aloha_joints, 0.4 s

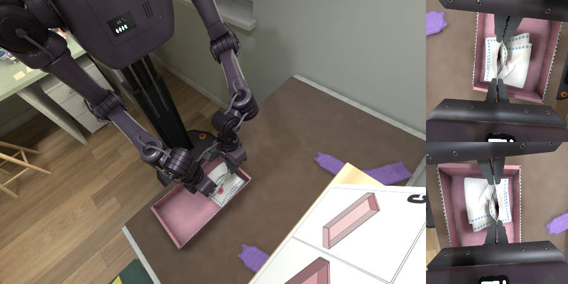R joints -5 -7 -3 98 -19 -82 -71, 465 -115 81, 19 18 -97, 98 1 20, 2. L joints 20 7 -37 82 -59 -67 6, 467 -16 81, 19 -17 -97, -98 -1 -19, 2. Torso joints 826. Base. Camera 696 -196 736, -46 28 -84, 68 72 -14
[0.355, 0.130, -0.646, 1.423, -1.037, -1.178, 0.101, 0.02, -0.081, -0.123, -0.044, 1.711, -0.326, -1.426, -1.247, 0.02, 0.826, 0.000, 0.000, 0.000]

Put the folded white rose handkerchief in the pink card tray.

[0.464, 0.054, -0.609, 1.147, -1.038, -1.104, 0.023, 0.01, 0.074, -0.135, -0.014, 1.480, -0.315, -1.452, -1.255, 0.00, 0.826, 0.000, 0.000, 0.000]
